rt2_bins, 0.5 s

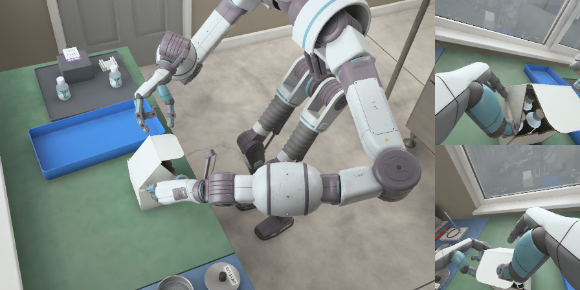R 631 134 250, 8 71 -70, 99 -12 0, 34, tips 21 21 153, 21 96 154, 8 54 93. L 673 256 121, -8 -74 -66, -100 8 4, 39, tips 21 -17 153, 22 -99 155, 9 -54 92. Base. Camera 1002 1073 1234, -36 -58 -73, -87 48 5

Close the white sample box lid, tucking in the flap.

0 129 128 127 128 128 128 182 128 128 128 128 128 128 128 128 128 128 128 128 128 128 128 172 128 128 128 128 128 128 128 128 128 128 128 128
